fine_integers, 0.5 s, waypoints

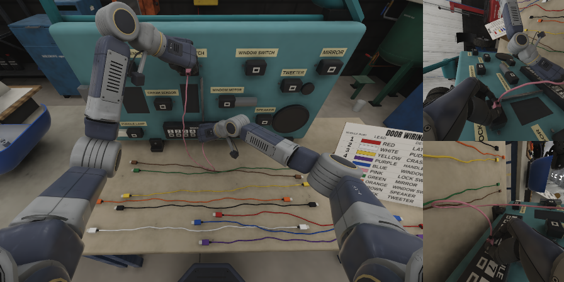R 654 20 137, 70 0 -71, -16 97 -16, 0, tips 26 43 121, 15 65 126, 7 45 63, -10 43 56, -22 42 51. L 652 79 448, 69 -2 -73, 4 100 1, 3, tips 17 -35 124, 17 -60 125, 7 -45 62, -10 -43 56, -22 -41 51. Base. Head 0 48. Camera 106 1 711, 67 0 -74, 0 -100 0
65352,2032,13671,-2707,23531,-1054,0,2602,4338,12064,1498,6545,12614,660,4488,6313,-1014,4336,5585,-2206,4203,5109,65211,7914,44799,553,23854,-106,268,1717,-3494,12389,1697,-6024,12534,668,-4501,6238,-1007,-4335,5579,-2176,-4139,5099,0,0,0,5,8383

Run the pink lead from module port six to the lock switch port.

66448,1332,13403,-2585,23453,-1202,0,1860,6151,11221,2119,3074,11023,655,4444,6315,-1024,4361,5559,-2169,4207,5122,64915,8048,44854,484,23837,-48,0,1525,-6304,11185,2131,-2981,10988,665,-4502,6228,-1026,-4325,5585,-2104,-4063,5187,25,3,0,35,8373
